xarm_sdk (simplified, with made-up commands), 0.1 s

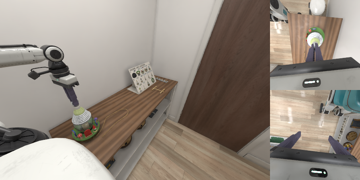R 294 -307 376, 0 0 -100, 0 100 0, 128. L 219 559 264, 0 0 -100, -25 97 0, 5. Base. Head 40 32. Camera 137 55 589, 65 55 -53, 64 -77 0
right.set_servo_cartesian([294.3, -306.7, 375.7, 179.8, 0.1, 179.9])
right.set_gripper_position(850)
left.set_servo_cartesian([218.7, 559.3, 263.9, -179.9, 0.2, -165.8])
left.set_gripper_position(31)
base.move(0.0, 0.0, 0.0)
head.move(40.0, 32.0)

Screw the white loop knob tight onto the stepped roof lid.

right.set_servo_cartesian([295.4, -304.3, 376.2, 179.9, 0.0, 179.9])
left.set_servo_cartesian([220.3, 560.6, 252.4, -179.9, 0.1, -189.8])
left.set_gripper_position(0)
base.move(0.1, 0.0, 0.0)
head.move(39.9, 32.1)
